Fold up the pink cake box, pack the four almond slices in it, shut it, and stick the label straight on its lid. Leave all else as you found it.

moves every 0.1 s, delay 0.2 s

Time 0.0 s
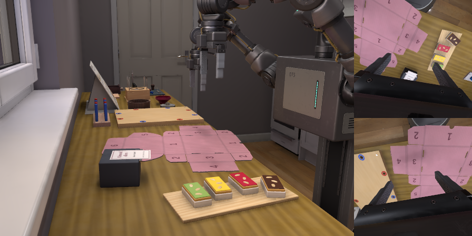C514 R522553599500600500530500404110e550479656 L525529506500600500530500404110e590467492

hold
R500499500 L500499500
R500495500e500495500 L500495500e500495500
R500490500e500490500 L500490500e500490500
R501484500e500484500 L501484500e500483499
R501479500e500480500 L501479500e500480500
R501474500e501476500 L500474500e500476502
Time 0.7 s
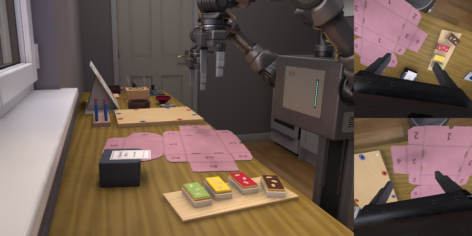C514 R522552599500600500530500404110e550477656 L525528506500600500530500404110e590465493

R500470500e502473499 L500470500e501475505
R500471500e502473499 L500471500e501475505
R500474500e501475499 L501474500e501476502
R500478500e499477500 L500478500e500477499
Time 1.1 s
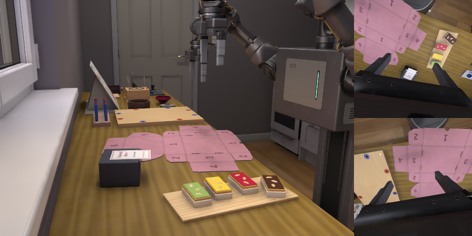C514 R523543599500600500530500404110e550468655 L525518506500600500530500405110e590457493

R500478499e499477500 L500478500e500476499
R500476500e499477500 L500476499e500476500
R500474500e500476500 L500474500e500476501
R500475500e500476500 L500475500e500476500
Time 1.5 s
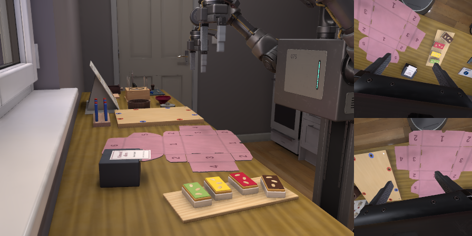C514 R522533599500600500529500404110e550459655 L525509506500600500530500404110e590448494

R500476500e500475500 L500476500e500476500
R500477500e500476500 L500477500e500476499
R500475500e500475500 L500476500e500476500
R501476500e500476500 L500476500e500476499
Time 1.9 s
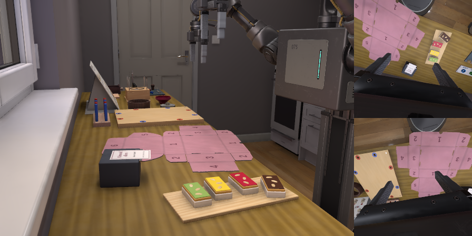C514 R522524599500600500529500404110e550450655 L525500506500600500530500404110e590439494

R501475500e500476500 L501475500e500476500
R500477500e499477500 L501477500e500476499
R500477500e500476500 L500477500e500476499
R500475500e500475500 L500475499e500475500
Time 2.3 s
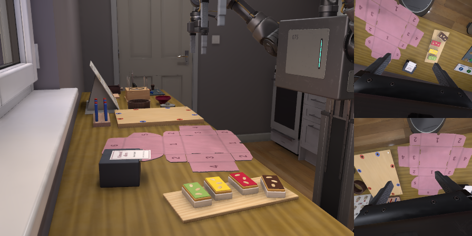C514 R523515600500600500530500404110e550441655 L525491506500600500530500404110e590430494

R500475499e500475500 L500475499e500475500
R500475499e500476500 L500475500e500476500
R500477500e500476500 L500476500e500476499
R500476500e500475500 L500475500e500476500
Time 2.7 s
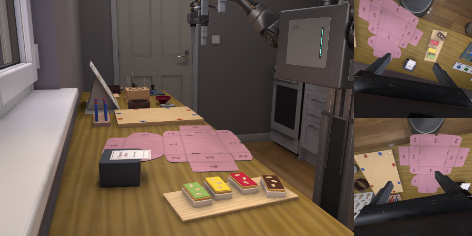C514 R522506599500600500529500404110e550432655 L525482506500600500530500404110e590421494

R500476500e500476500 L500476500e500476499
R500476500e499476500 L500477500e499476498
R501480500e498478501 L501481500e499476494
R501485500e498482501 L501486500e499481494
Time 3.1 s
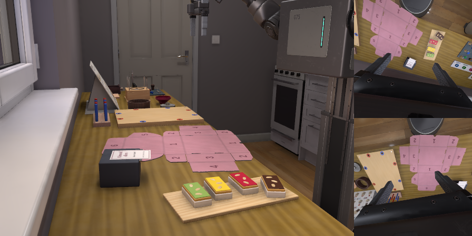C514 R522497599500600500530500404110e550423655 L525473506500600500530500404110e590412494

R501491500e499489501 L500491500e499488496
R500497500
hold
hold
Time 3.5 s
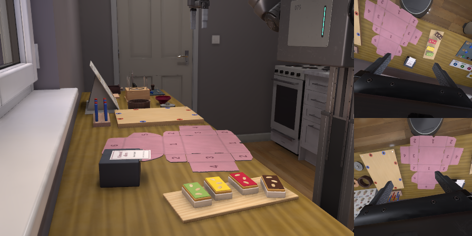C514 R523491599500600500529500404110e550416656 L525467506500600500530500404110e590405492

hold
hold
hold
B499500492
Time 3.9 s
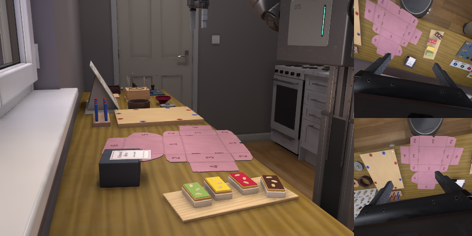C514 R522491600500600500529500404110e550416656 L525467506500600500530500404110e590405492

B498500476
B497500456
R501499504 L501499504 B496500443
B495500441
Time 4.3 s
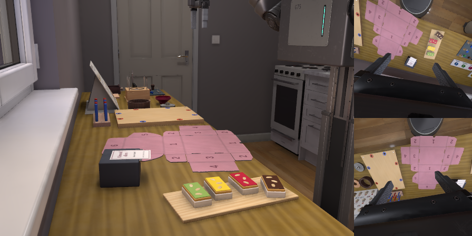C514 R524491602500600500527500404110e552416658 L524467509500600500527500404110e589404494

B496500447
B497500463
B499500483
hold
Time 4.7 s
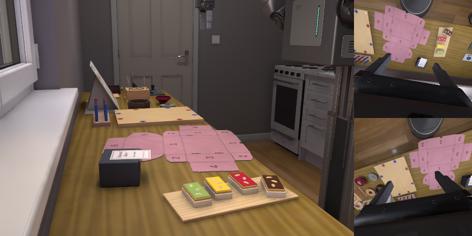C514 R534491623500600500512500401110e570416673 L519467531500600500512500401110e580405505

R498500495 L499501495
hold
hold
L501499502
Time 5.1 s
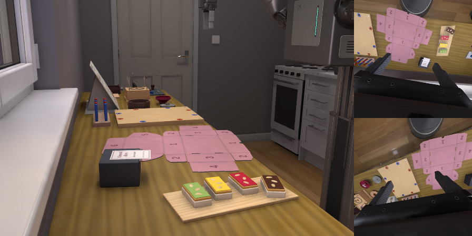C514 R535491626500600500509500400110e574416675 L518467534500600500509500400110e579404507

hold
hold
hold
hold
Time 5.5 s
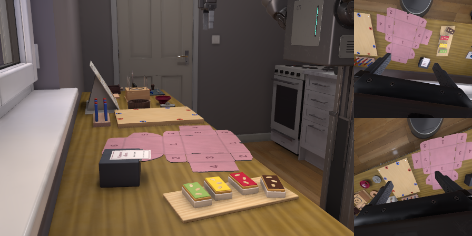C514 R536491626500600500509500400110e574416675 L518467534500600500509500400110e579404507

hold
hold
R493518497500483500460e492503495 L497522495500517500460
R485536492500466500460e482510491 L494545488500535500460
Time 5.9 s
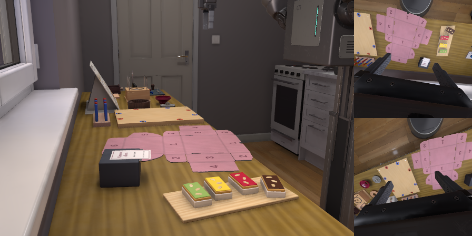C514 R535491625500600500509500400110e574416675 L518467534500600500509500400110e579404507

R478551488500454500460e473518487 L491563482500548500460
R475551487500452500460e471522487 L489565481501549500500
R476550489500453500460e471523486 L490563483501548500460e477524473
R479549491500453500460 L492562486500548500460e474531475
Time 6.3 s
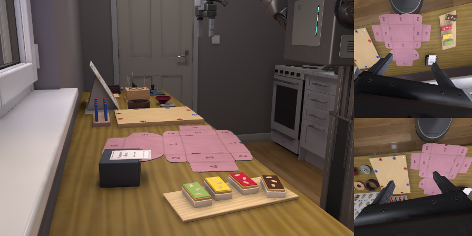C514 R531502624500600500542500409093e568419672 L517480531500600499474499404094e574408498

R480550491499452501460e470530486 L493561487500549501460e471537476
R479550490499452501460e469538489 L492561485500548501460e473539477
R478551489499452501463e471540489 L491562483500549500460e475539480
R478551488500452500500e472543487 L491563483500549500460e477541484
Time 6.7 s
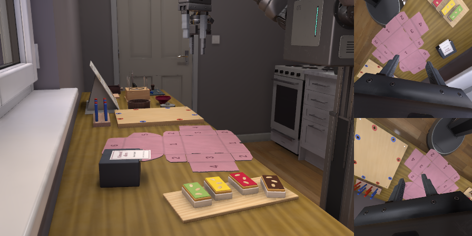C514 R523520620501600500586500449037e557428666 L513503525500600500422500437069e565418489

R478550489500452501500e475539484 L491563484500549500460e478544485
R479549490500453501500e478536482 L492562485500548500500e480547485
R479549490500453501500e480537482 L492562485500549501500e481549487
R479550490500452501500e482539480 L492563484500549501500e483551488
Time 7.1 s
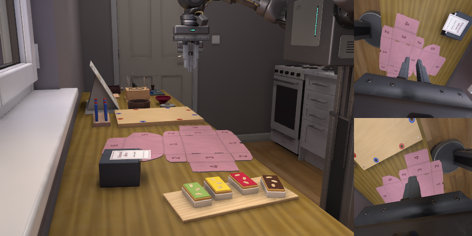C514 R514539616501600500600499508000e546444662 L509527519500600500400500495011e556434482

R478551489500452500500e483542481 L491563484500550501500e486552490
R478551490500452500500 L491563484500549500500e488555491
R480551490499452500500e488540478 L492562484500549500500e491553493
R482551492499452501500e490538479 L493562486500549501500e494553496
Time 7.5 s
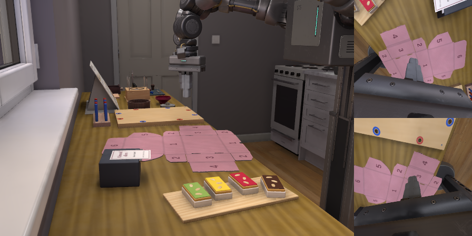C514 R506558613500600500577500564000e539458655 L506550513500600500416500554000e549452478

R486552493499453501500e493542481 L494562488500549501500e495553500
R488552494500455501500e495545482 L495563491500546501500e498554505
R492554496500467501500e498548484 L497565494500534500500e500553510
R495551498500482501500 L498561496500519501500
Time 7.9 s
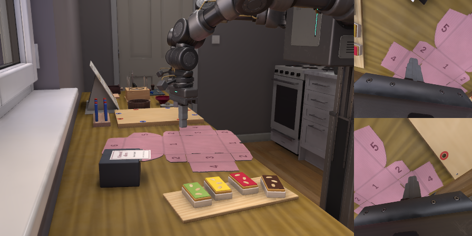C514 R500575610501600500533500594000e535473646 L503571508500600500457500590000e546472476

R498536500 L499541498
R499516500500498501500 L499518500
hold
hold
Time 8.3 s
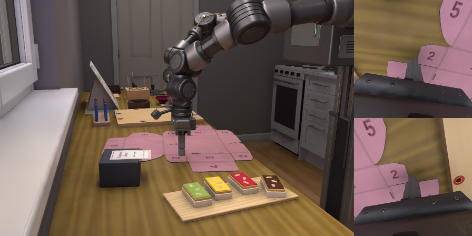C514 R497596608501600500496500600000e534489640 L502596506501600500495500600000e546490481

L501499500500500500500
hold
R500501500 L500501500
R501507499 L501507499
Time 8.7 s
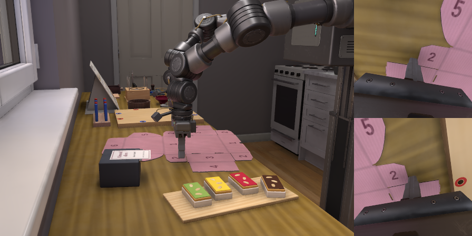C514 R497597608500600500495500600000e534489640 L502596506500600500495500600000e546491481

R502514499 L501514499e503517501
R502515499 L501516499
R501512499 L500512500
R500507498 L500507501
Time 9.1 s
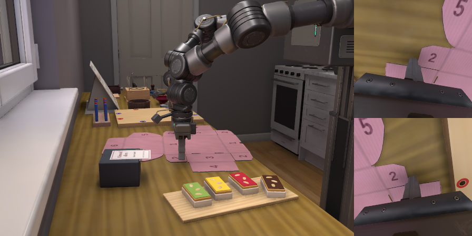C514 R497599608500600500495500600000e535491639 L502599506500600500495500600000e546493481

R501506497 L501505503
R501503495 L500503505
R501502492 L500502508
R501500492 L500499508
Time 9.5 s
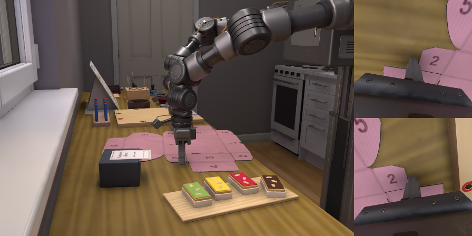C514 R497602608500600500495500600000e535493638 L502602506500600500495500600000e547497482

R501497494 L500496506
R501492496 L499492504
R501487495 L499486505
R501481493 L500481507
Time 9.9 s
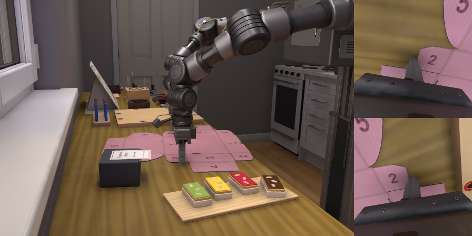C514 R497602607500600501495499600000e535493637 L502602507500600499495501600000e547497483

R501477490 L500477511
R501474485 L499475515
R501477484 L499477516
R500489499 L500488501
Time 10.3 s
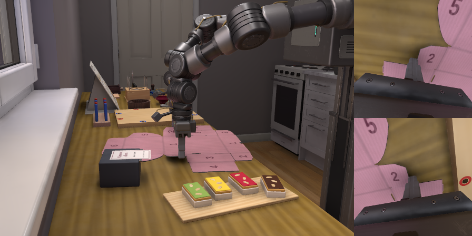C514 R498596606500600501496499600000e534489638 L502596508500600499495501600000e546492482

R499505517 L501505483
R499525523 L501525477
R499535513 L501536487
R501531499 L501531502
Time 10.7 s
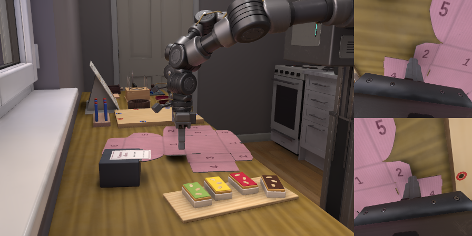C514 R498591605500600501495499600000e534486640 L502591509500600500495500600000e546489480

R500515491 L499515509
R500496488 L498496511
R502484488 L500484511
R502475484499500500500 L499475515
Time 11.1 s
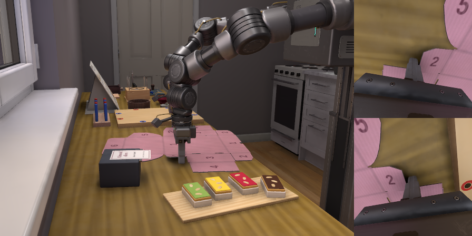C514 R497602607500600500495500600000e535493638 L502601507500600500495500600000e547496482

R502473480498500500500 L499473520502500500500
R501481483 L499481518
R501491490
L500499503
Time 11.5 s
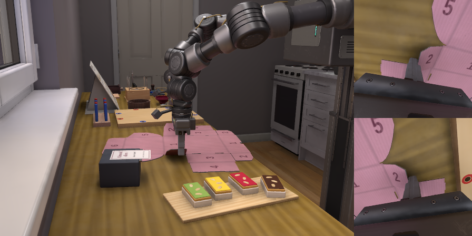C514 R498594602500600500495500600000e534489638 L502594511500600500495500600000e546492483

hold
R500501499
hold
R500497490497500499500 L499496510503500500500
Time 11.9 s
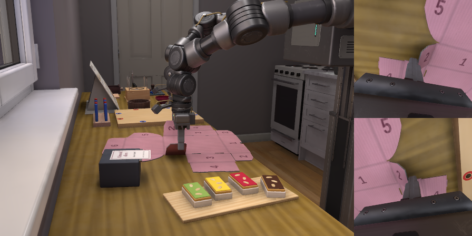C514 R498592600500600499495501600000e534487637 L502592513500600501495499600000e546490483

R501489475492500499500e500493500 L498489526508500501500
R502486461487500499500 L497486539513500501500
R503491457486500499500 L497492542514500501500
R504501459485500499500 L497501541515500501500
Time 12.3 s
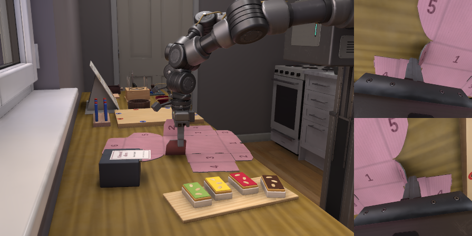C514 R498589595500600493495507600000e534486637 L502589519499600507495493600000e546489483

R503511461485500499500 L498510539515500501500
R503519468486500499500 L498518533514500501500
R502524473488500499500 L498524527511500501500
R501524481492500500500 L498525520508500501500
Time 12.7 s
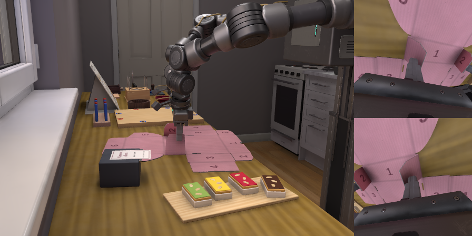C514 R499590580501597475496525597000e534489637 L501590534499597525495475597000e546492483

R501522487496500500500 L499522512
R500515493 L500515507
L501508503
R500497502 L500496498
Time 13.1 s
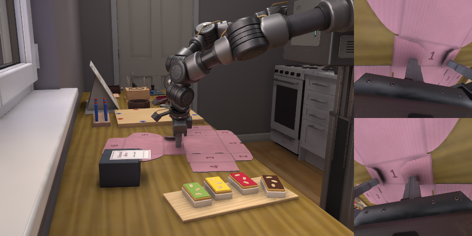C514 R499599573502594466496534594000e535498634 L500599541498594534495466594000e547501487

R500485507501500500500 L501485493499500500500
R498474518505500500500 L500474482495500499500
R498468529511500501500 L502469471489500499500
R506474543514500501500 L512474458486500499500
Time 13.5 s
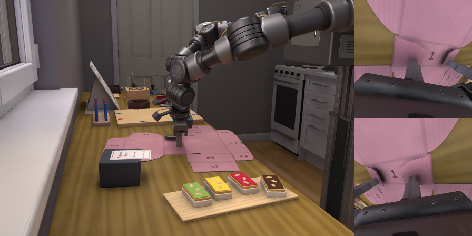C514 R499596575502594467496533594000e535498635 L500596539498594533496467594000e547501486

R519486558513500501500e501473534 L527485445487500499500e506473459
R539498561510500500500 L548497445490500499500e512482444
R561504548509500500500 L568504461492500499500e514490448
R578506532508500500500 L582506479492500499500
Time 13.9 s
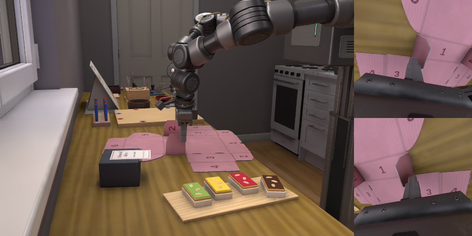C514 R503589592501598482496518598000e535487642 L506588523499598518495482598000e547490477

R585506526509500501500 L588506487492500499500
R584512527508500500500 L586512487492500499500
R580521528509500500500e504518506 L584522485491500498500
R563523524507500499500 L567523486493500498500
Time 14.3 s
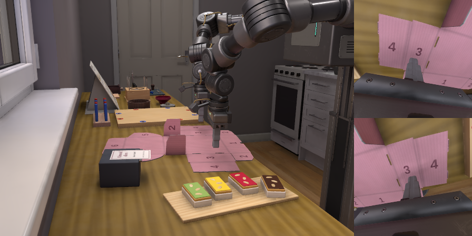C514 R531591604499600493496507600000e538485658 L535590513499600508495492600000e552488460

R536514513 L538514493
hold
L501501500
hold
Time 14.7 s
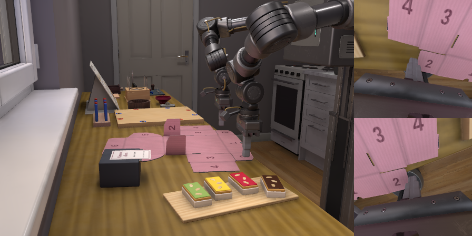C514 R552597611500600500496500600000e540492660 L556597508499600500495500600000e554495456

R500502500 L500501500
R501507499 L501507500
R502513499 L502513499
R501514499 L502514499
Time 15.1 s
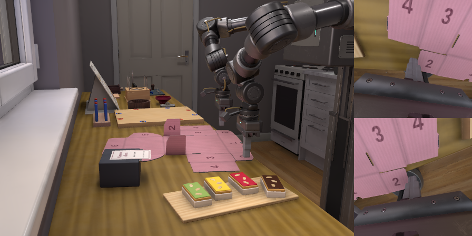C514 R551597611500600500496500600000e540492660 L556597508500600500495500600000e555495456

R500510499 L500510500
R500507498 L500507501
R501505497 L500505503
R501503495 L500503505
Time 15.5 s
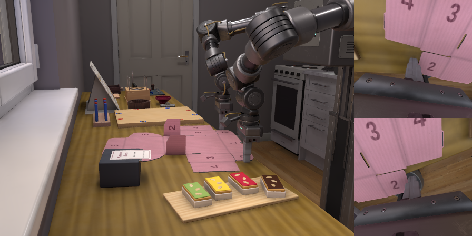C514 R552602610500600500496500600000e540496659 L557602508500600500495500600000e555498456

R500500493 L500502507
R500497495 L500499508
R500494498 L500496506500500500500
R500490497 L500491505
